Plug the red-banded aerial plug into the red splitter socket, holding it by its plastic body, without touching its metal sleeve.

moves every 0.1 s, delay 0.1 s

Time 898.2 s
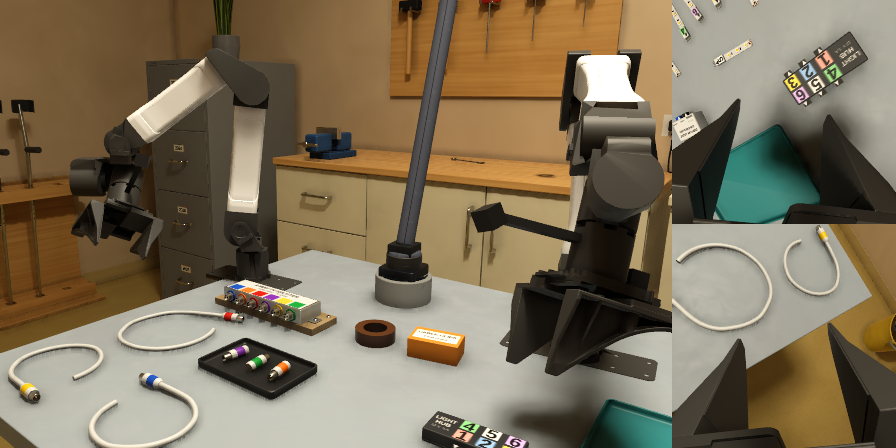C513 R412562462509565425417463458075 L548564371472589464485534593075

hold
R508499501504497499500
R521496502509492498500
R534495501515488497500
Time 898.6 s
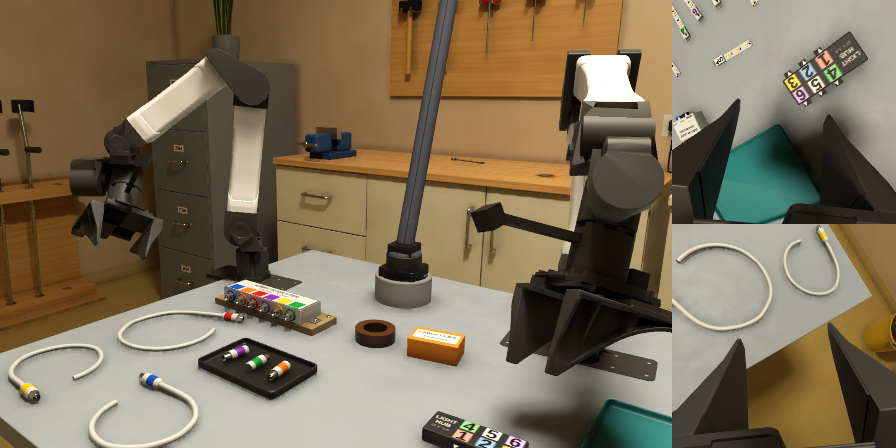C513 R413562462510565425417464458075 L548564371472589464485534593075

R545493499520485496492
R549493497521484498500
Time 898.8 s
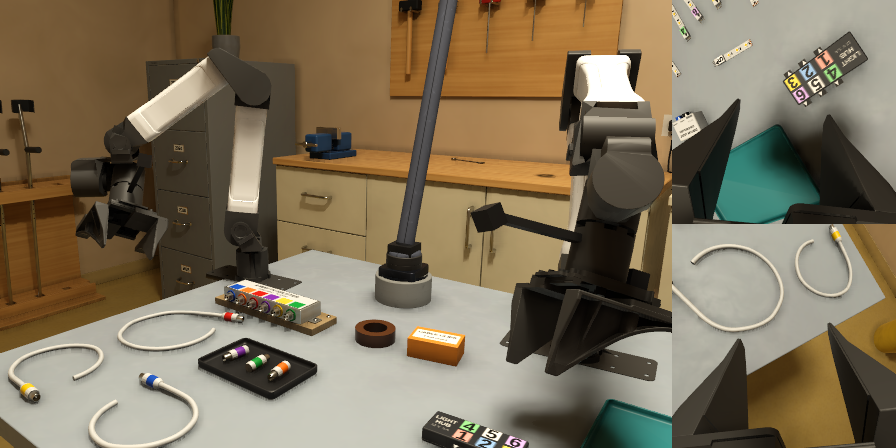C513 R417562462515569429418469452067 L548564371472589464485534593075

R549496498522484499483
R550504499523485498500
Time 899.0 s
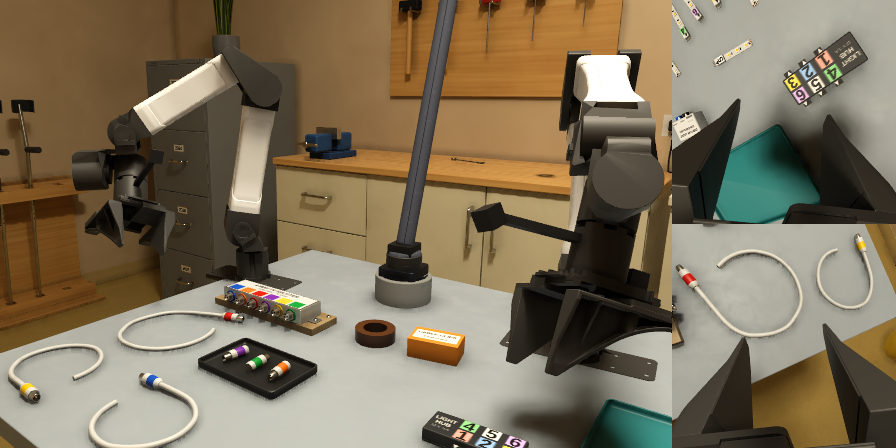C513 R424561461521574436424472442056 L548564371472589464485534593075

R551511501524485498484
R548515501524485500500
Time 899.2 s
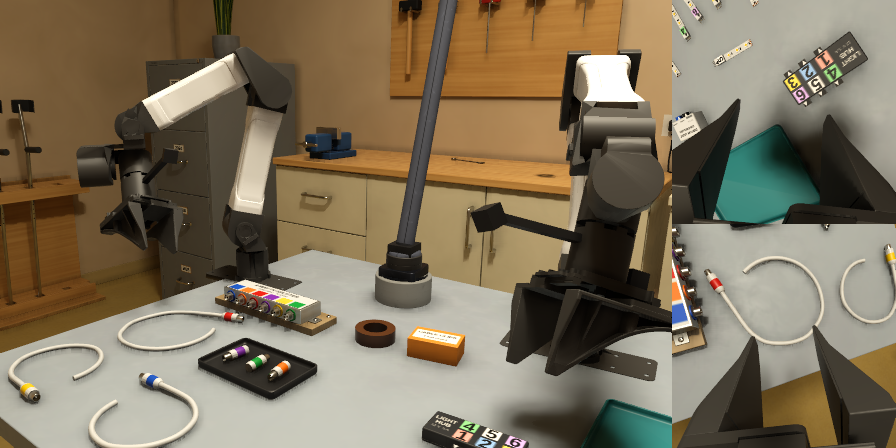C513 R431561460527579445429478433039 L548564371472589464485534593075

R544517502523485503494
R538521501521485506500
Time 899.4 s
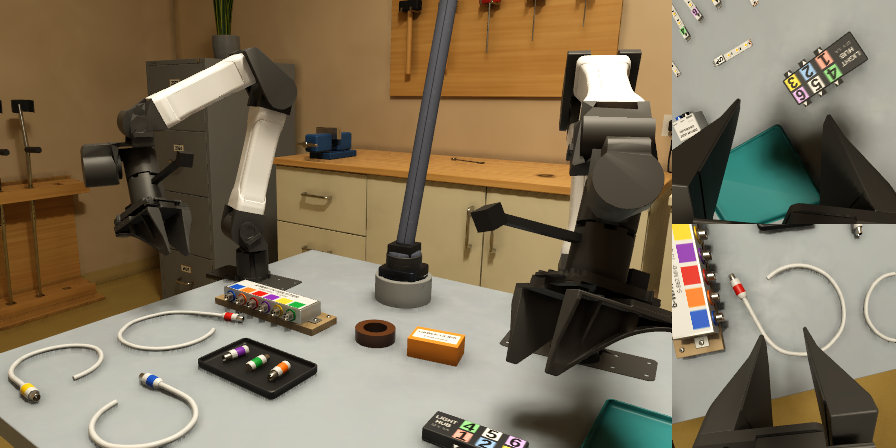C513 R438563459531584455436484425028 L548564371472589464485534593075

R531527498520485508500
R525531498519484510500
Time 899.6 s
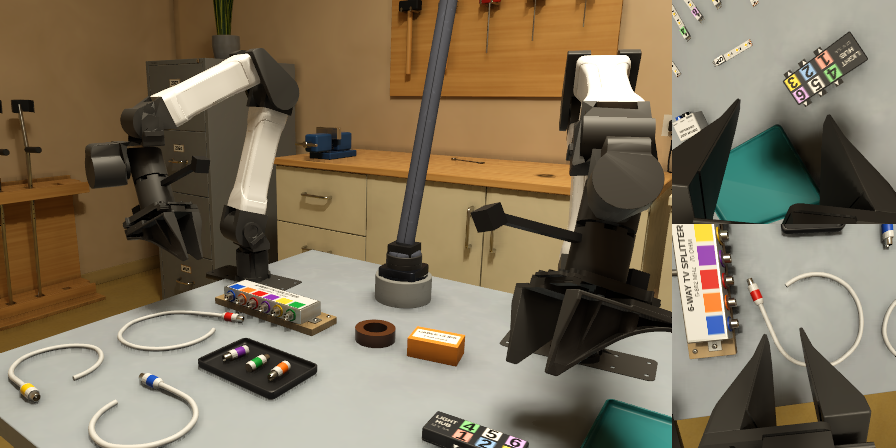C513 R444565458533588465444489418028 L548564371472589464485534593075

R521535498517483511500
R515535498515485510500
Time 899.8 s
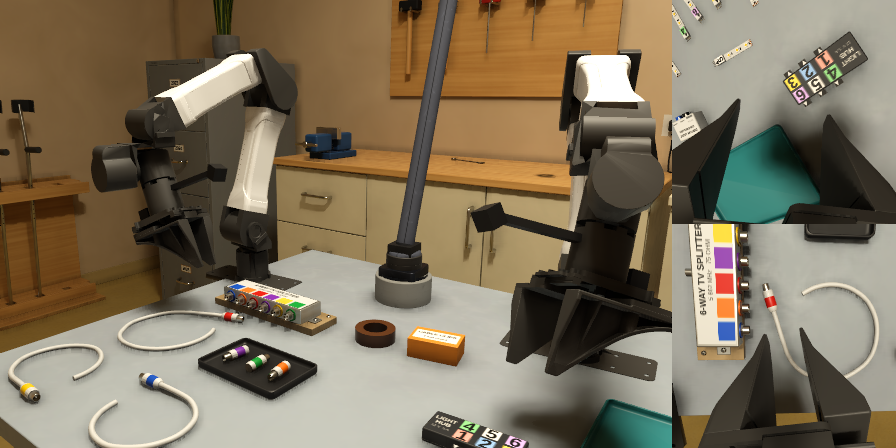C513 R449567457533591475453493412028 L548564371472589464485534593075

R511531500512487508500
R506524501509491507500
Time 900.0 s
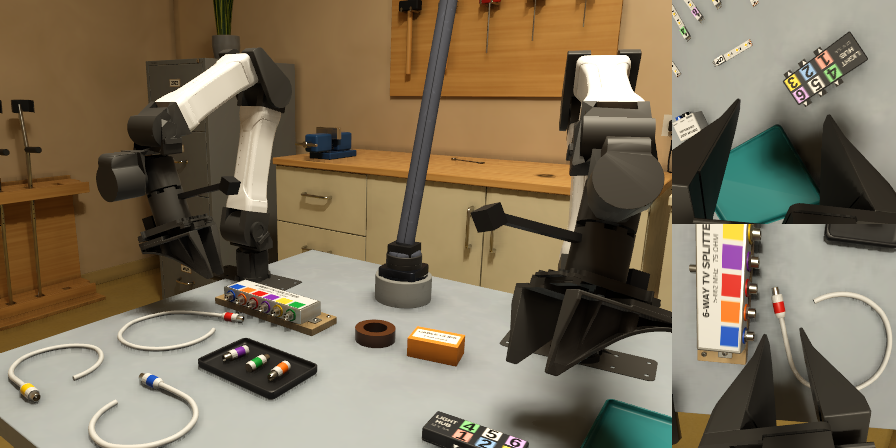C513 R453572457531594484461497408028 L548564371472589464485534593075

R502517501506495505500
hold
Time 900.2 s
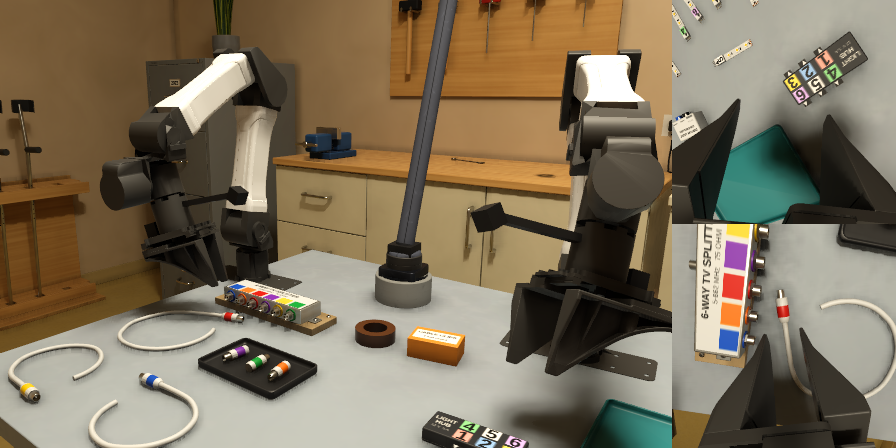C513 R454574457530595489466500406028 L548564371472589464485534593075

hold
R499508500502501501500
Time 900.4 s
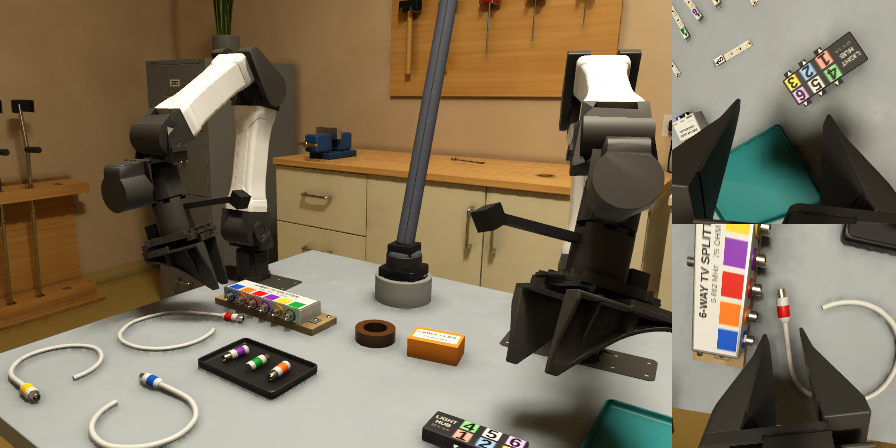C513 R454575457528595490467500406028 L548564371472589464485534593075

R503512495501503499500
R508517490500506497500
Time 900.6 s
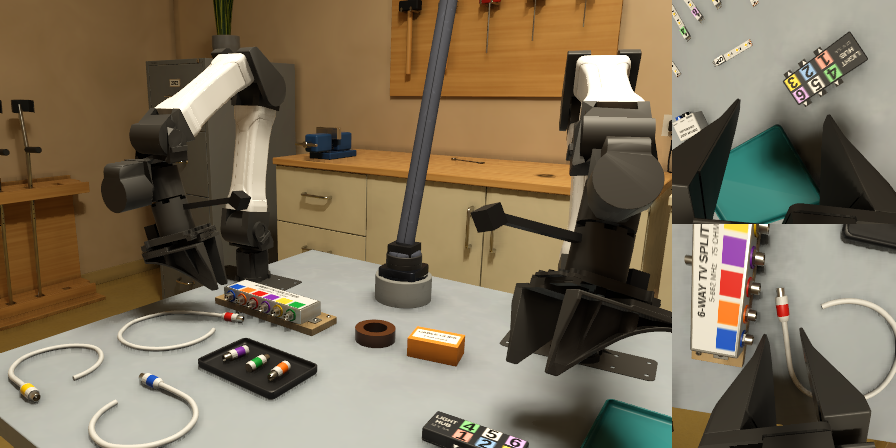C513 R453575457528596490467500406028 L548564371472589464485534593075

R511524489501508496500
R514529490502508495500
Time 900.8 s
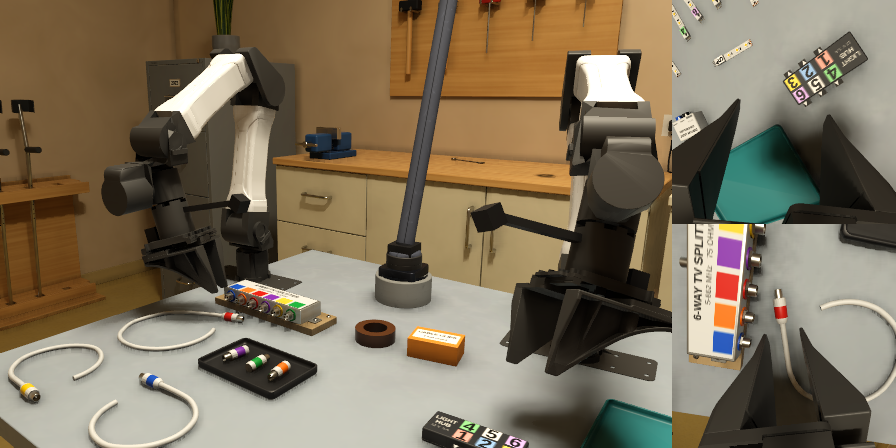C513 R454577456528596490466501406028 L548564371472589464485534593075

R512529492
R510526494501506496500
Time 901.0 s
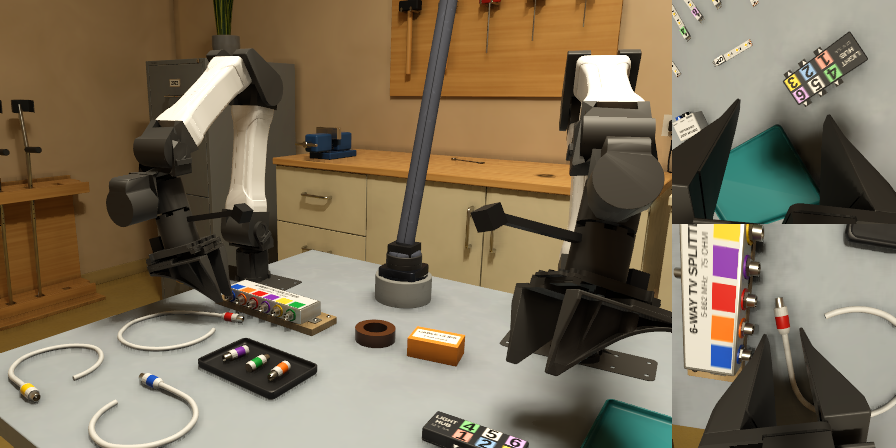C513 R456581456530595491463503407028 L548564371472589464485534593075

R508521495500504497500
R506517496
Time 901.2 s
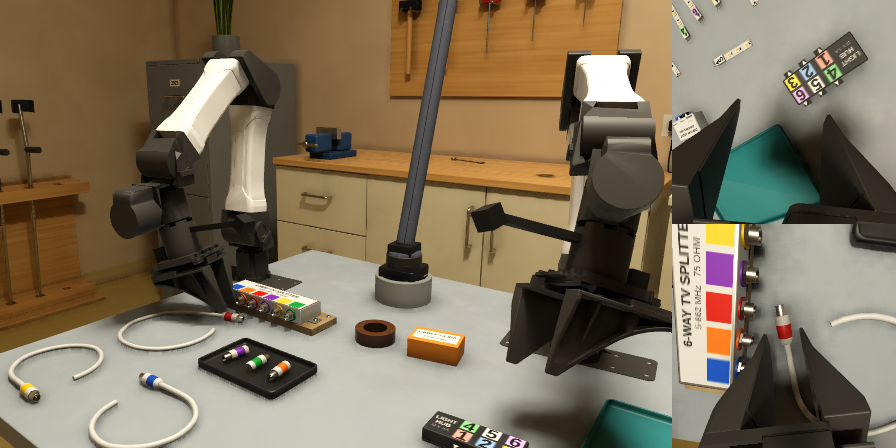C513 R457584456531595492461505408028 L548564371472589464485534593075

R506513497499501498500
R506511498
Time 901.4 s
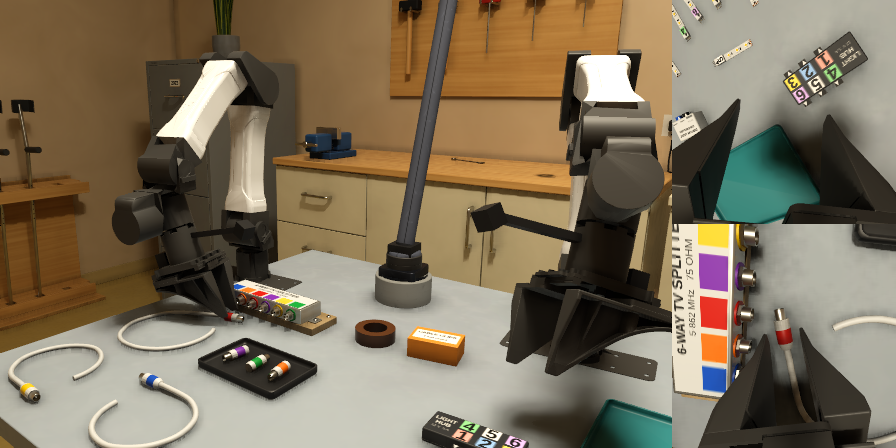C513 R457586455531595492460505408028 L548564371472589464485534593075

R506509499500500498500
R506508500
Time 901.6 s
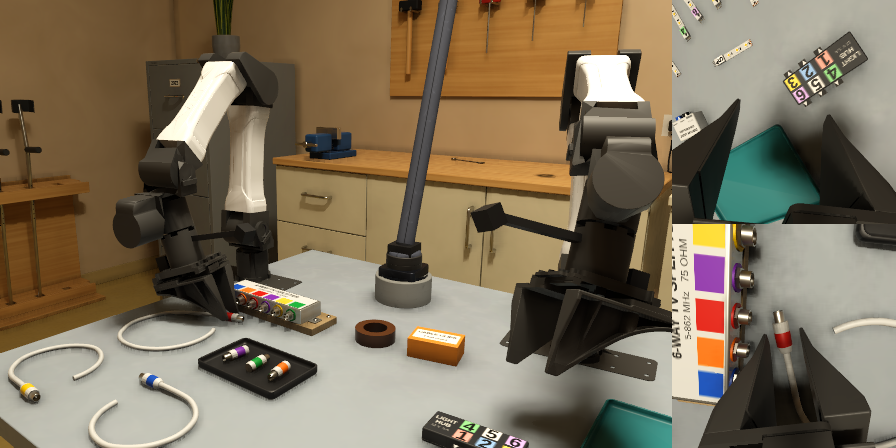C513 R458587455531595491460505408028 L548564371472589464485534593075

R505506500
hold
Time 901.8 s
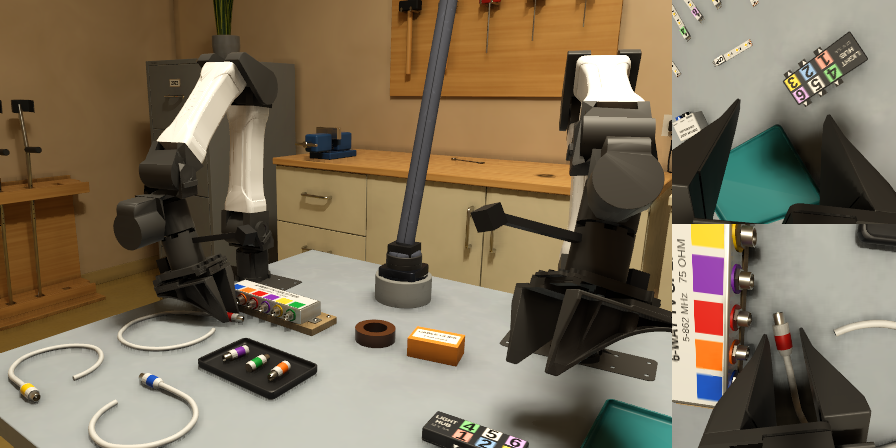C513 R458588455531595492461505408028 L548564371472589464485534593075

hold
hold
R503504502500500499496
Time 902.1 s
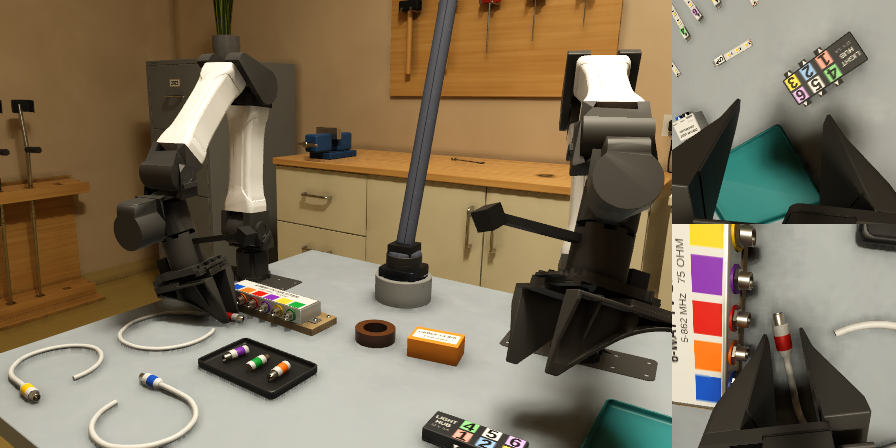C513 R458588455531595491461505408028 L548564371472589464485534593075

R501505503500499499491
R500506503
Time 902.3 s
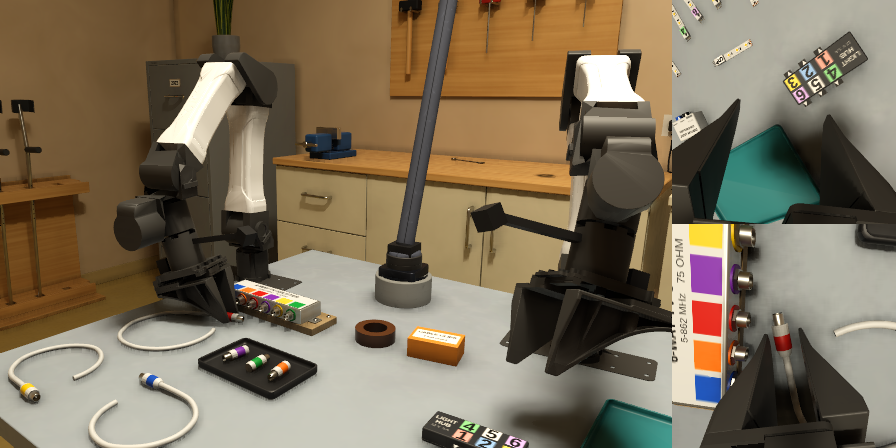C513 R458588455531595491461504408024 L548564371472589464485534593075

R500506503
R501506503500499499481
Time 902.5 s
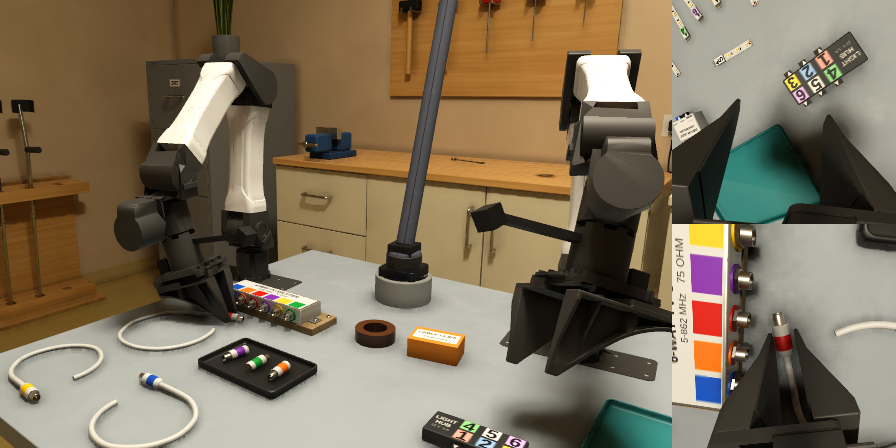C513 R458588455531595491460504408019 L548564371472589464485534593075

hold
hold
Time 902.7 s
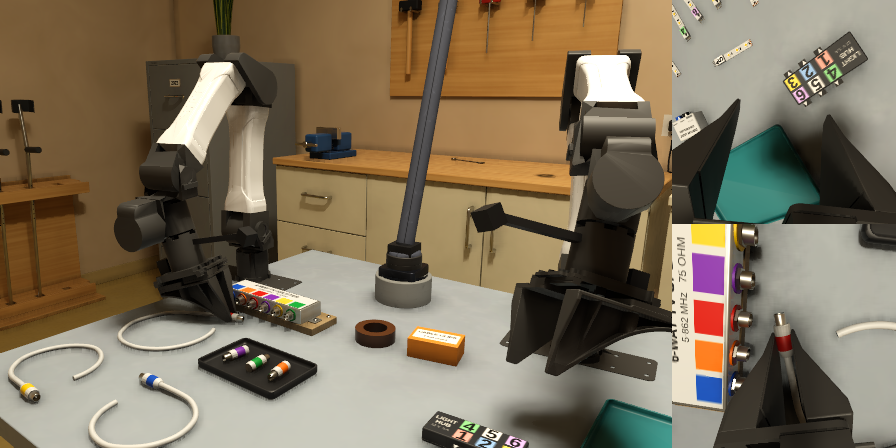C513 R458588455531595492461505408013 L548564371472589464485534593075

hold
R501502503
R504489505500498498500
R506472506500495496500
R506453505498490494500
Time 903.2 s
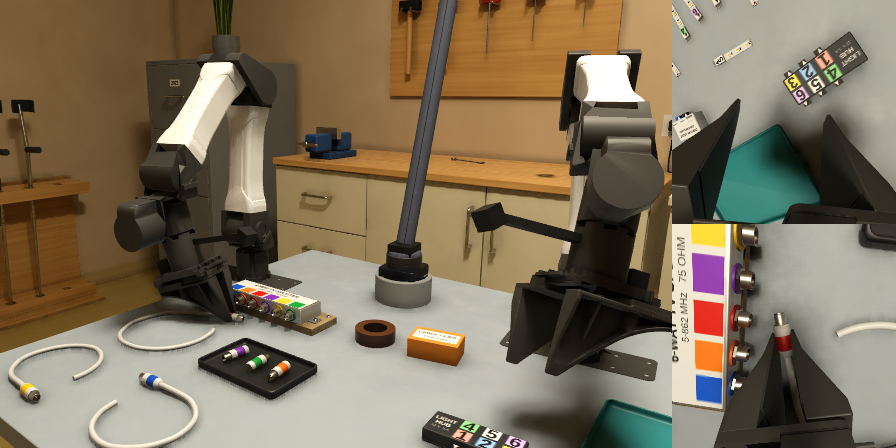C513 R458588455531595492461505408013 L548564371472589464485534593075

R504437500495486493500
R501435494490481492500
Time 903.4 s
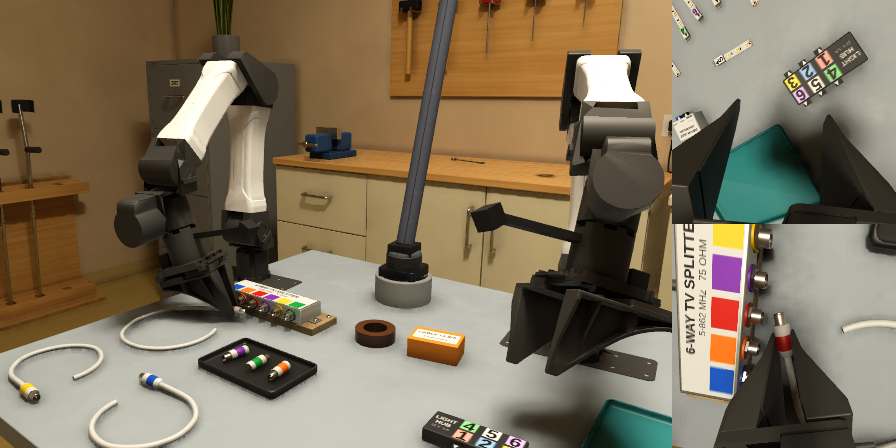C513 R459584456533594494464506407013 L548564371472589464485534593075

R502444495489478490500
R504459498488475489500
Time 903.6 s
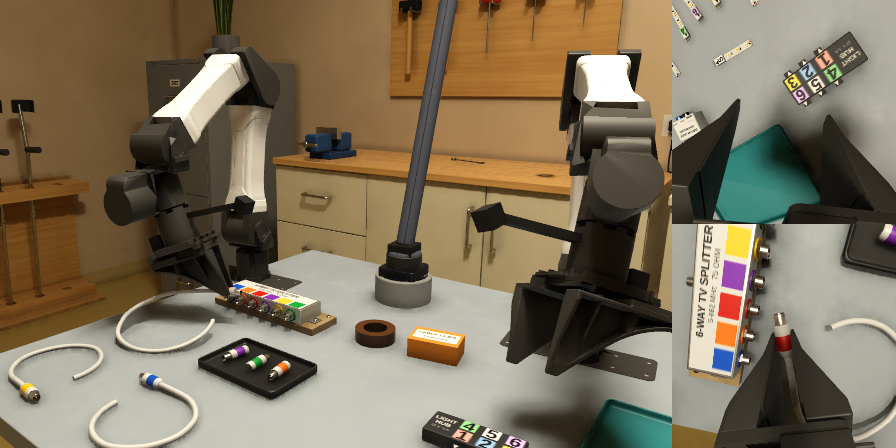C513 R457575454535593491471501404013 L548564371472589464485534593075

R505471499487473488500
R504481498486473488500
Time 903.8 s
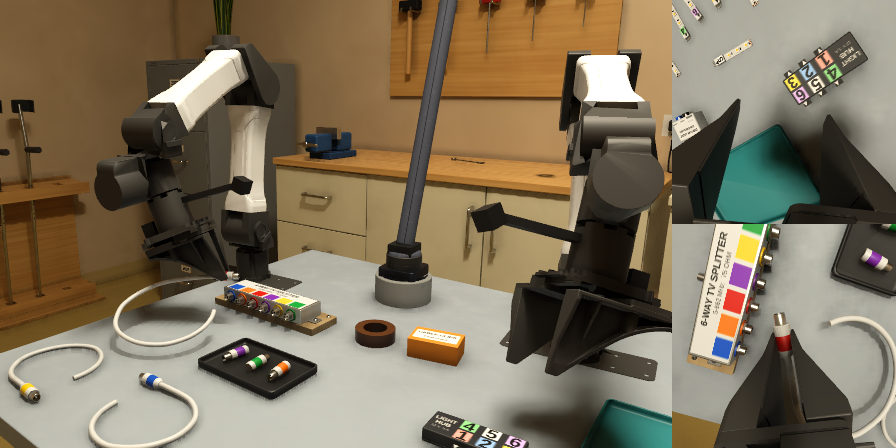C513 R457569453538592490481497402013 L548564371472589464485534593075

R503484496484473489500
R502486495482474489500
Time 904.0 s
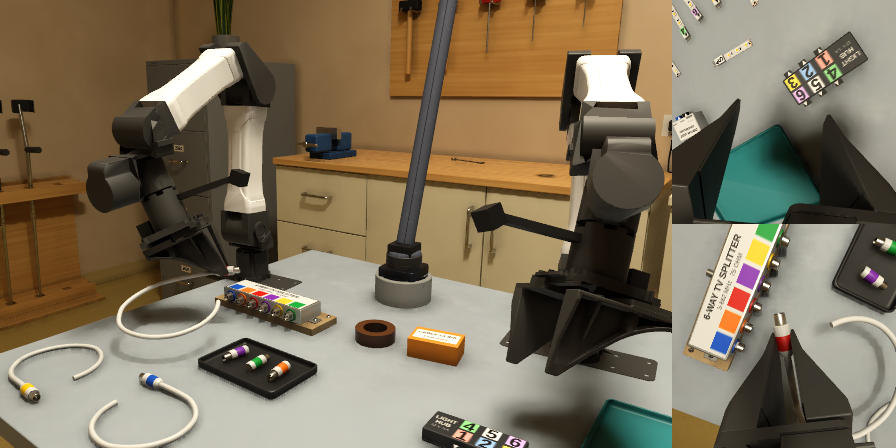C513 R457568453544589490491494401013 L548564371472589464485534593075

R502487494480474490500
R502489494479475490500
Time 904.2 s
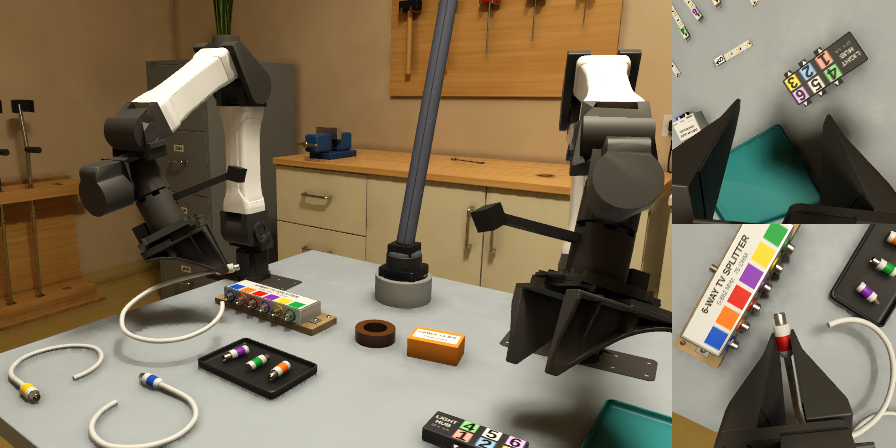C513 R458566452548587490502487401013 L548564371472589464485534593075

R502491494479476490500
R502492494478476490500
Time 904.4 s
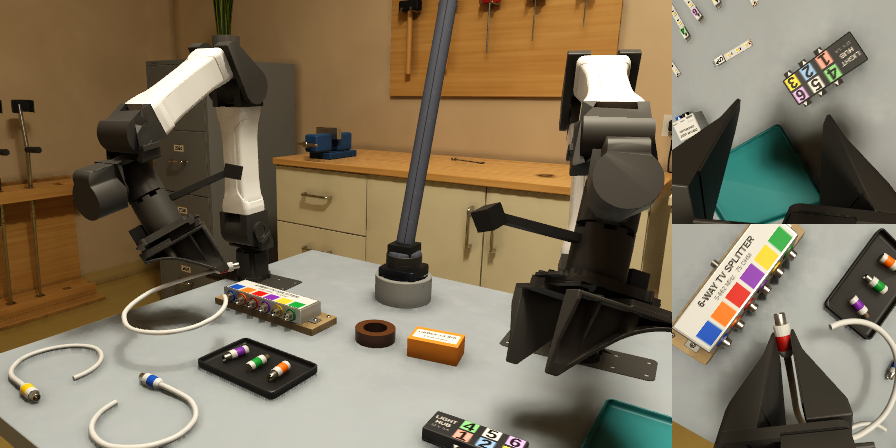C513 R458566452553584489512479403013 L548564371472589464485534593075

R501493493477477490500
R501493493476478490500
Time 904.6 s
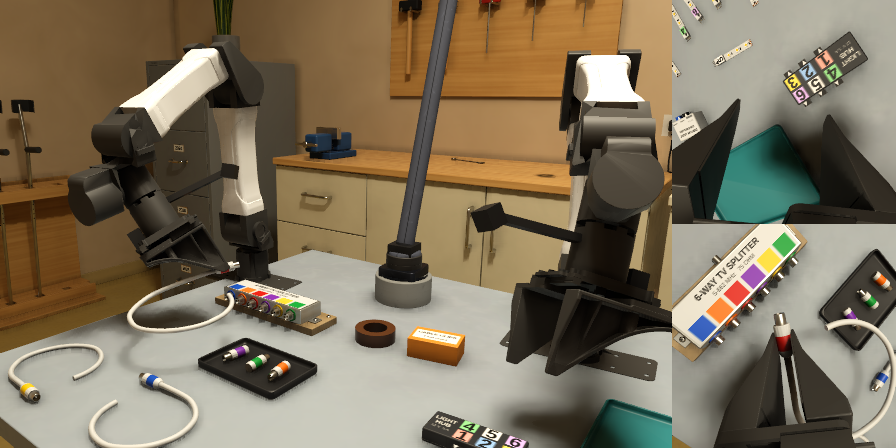C513 R458566451557581488521471407013 L548564371472589464485534593075

R501493493476479491500
R502493494475479491500
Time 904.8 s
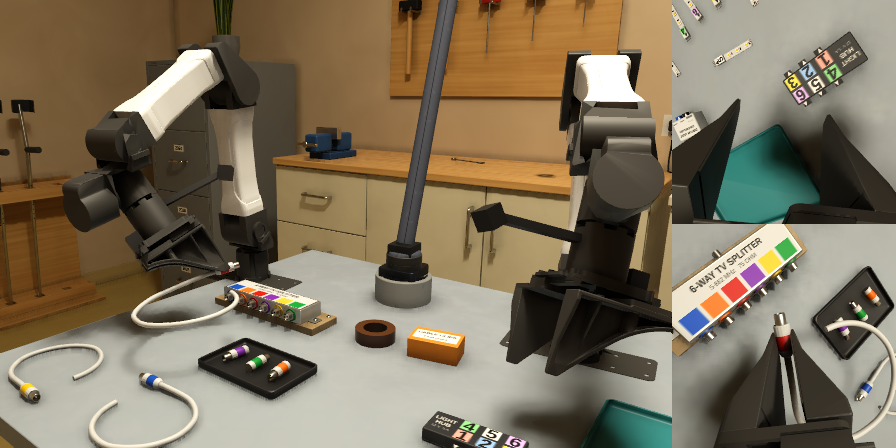C513 R458565451561578486528462412013 L548564371472589464485534593075

R502494493474480491500
R502494493474480492500
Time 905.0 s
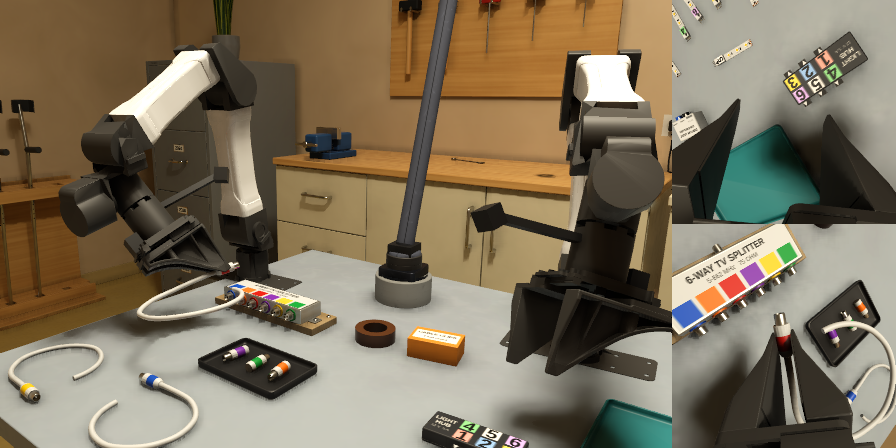C513 R458565450565575485535453419013 L548564371472589464485534593075

R502495493473481492500
R502500493472483493500
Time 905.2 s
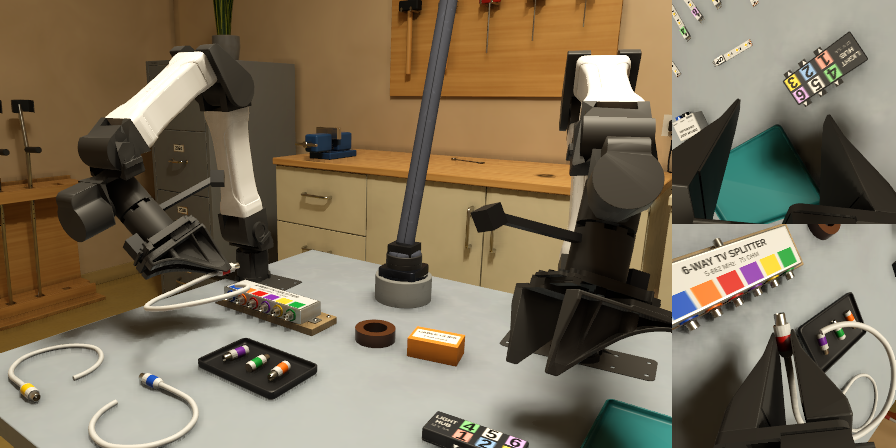C513 R459565450568571484540445427013 L548564371472589464485534593075

R502506493472484494500
R501517493474487495500
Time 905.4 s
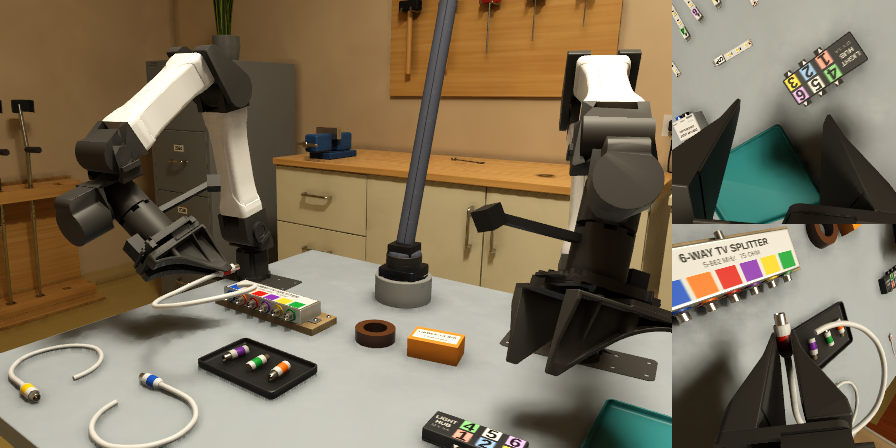C513 R459565449572567482544436437013 L548564371472589464485534593075

R499528493477489497500
R499541495482493497500
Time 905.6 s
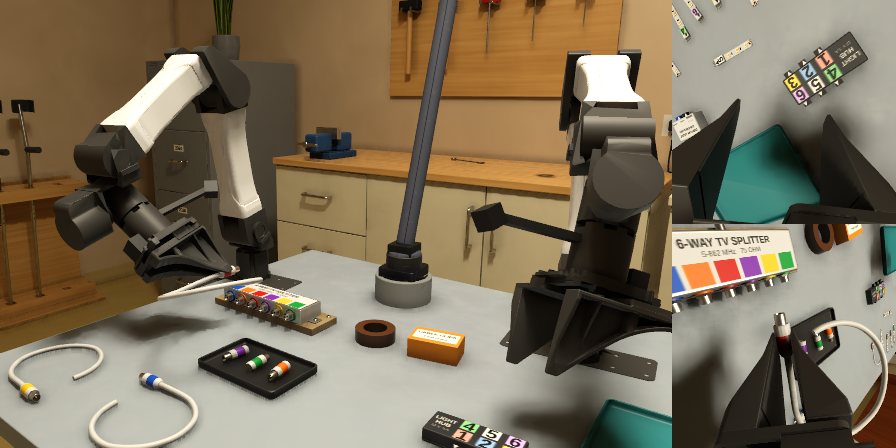C513 R459566449574564480546429446013 L548564371472589464485534593075

R500548497488496498500
R503547499493499498500
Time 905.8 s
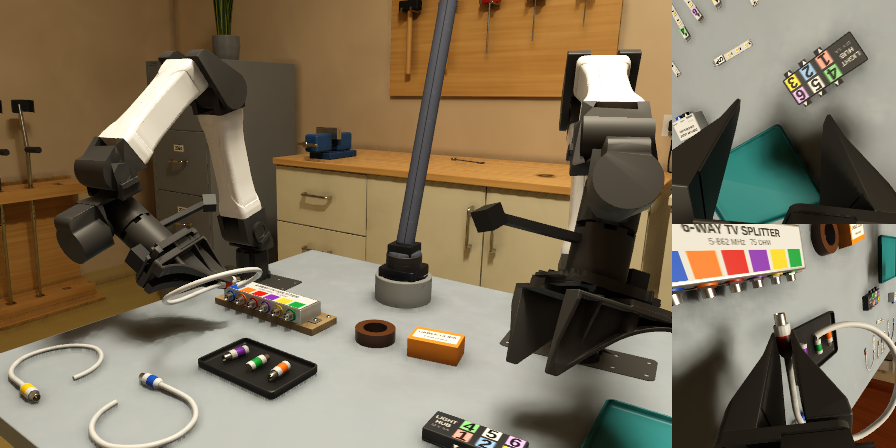C513 R460571449576562479547426453013 L548564371472589464485534593075

R506541500497500498500
R506530501499501498500
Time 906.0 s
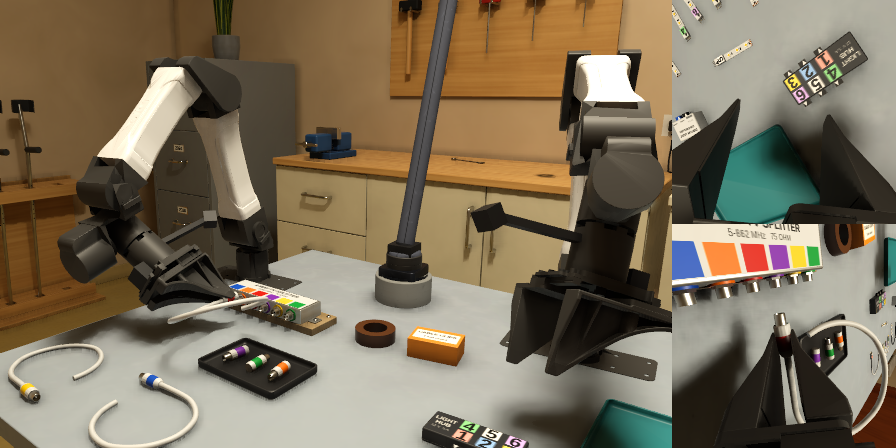C513 R460578450577561479547425454013 L548564371472589464485534593075

R506520501499501498500
R505512500
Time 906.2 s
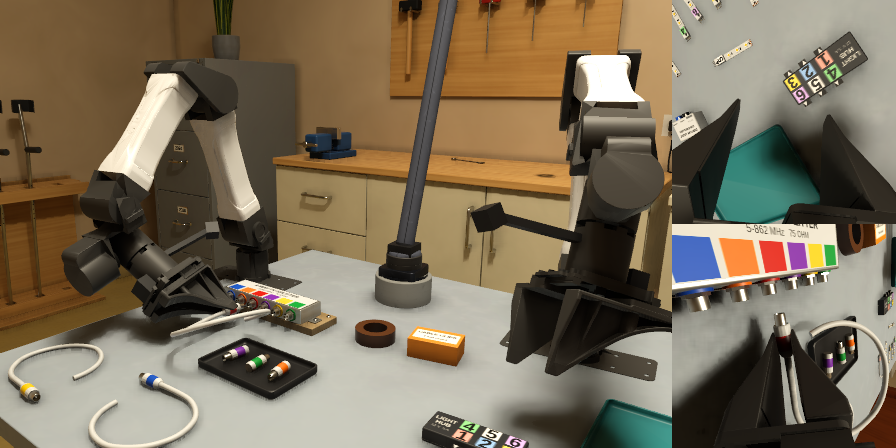C513 R461582450577561479547425454013 L548564371472589464485534593075

R504507500500501497500
R504504499500501497500
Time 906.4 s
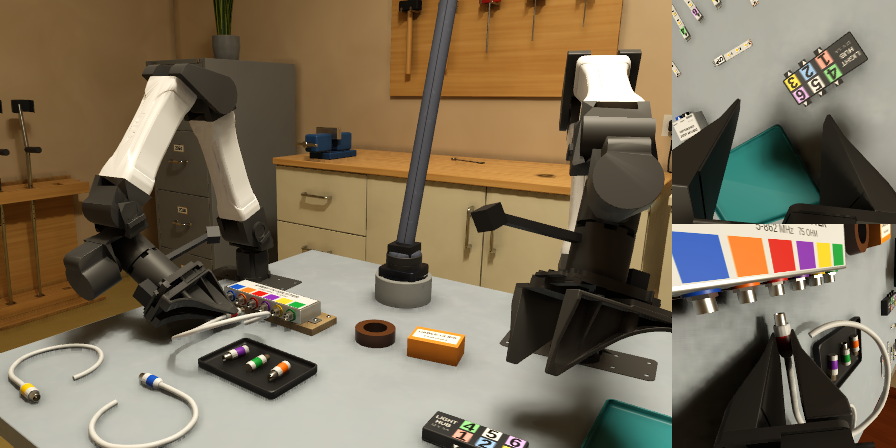C513 R461583451576561479547425454013 L548564371472589464485534593075

hold
hold
